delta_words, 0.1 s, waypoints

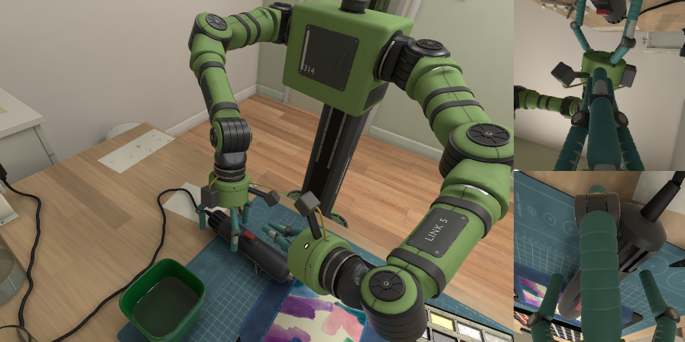R -26 513 375, 0 96 -28, -31 26 91, 102. L 58 403 306, -53 42 73, -58 45 -68, 2. Camera 544, 5 65 76, 100 -8 0

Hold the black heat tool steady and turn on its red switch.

R right 0 tipaway 0 L right 0 close 2
